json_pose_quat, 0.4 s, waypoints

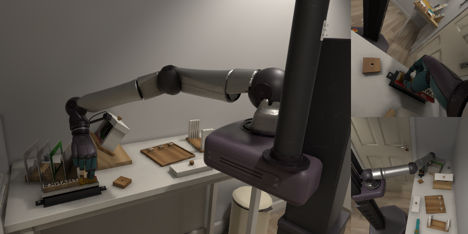R 534 279 74, 0 0 -100, -96 29 0, 11, tips 16 28 124, 16 63 126, 7 45 62, -10 43 56, -22 42 51. Base. Camera -237 653 533, 67 -68 -29, -70 -71 4
{"arm": {"position": [0.534, 0.279, 0.074], "rotation": [0.003, -0.595, 0.804, 0.000], "gripper": 0.011, "thumb": [0.016, 0.028, 0.124], "index": [0.016, 0.063, 0.126], "middle": [0.007, 0.045, 0.062], "ring": [-0.010, 0.043, 0.056], "little": [-0.022, 0.042, 0.051]}, "base": [0.000, 0.000, 0.000]}

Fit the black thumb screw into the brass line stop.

{"arm": {"position": [0.533, 0.279, 0.069], "rotation": [-0.003, -0.595, 0.804, 0.001], "gripper": 0.000, "thumb": [0.017, 0.042, 0.120], "index": [0.017, 0.050, 0.122], "middle": [0.007, 0.044, 0.063], "ring": [-0.011, 0.043, 0.055], "little": [-0.021, 0.041, 0.052]}}
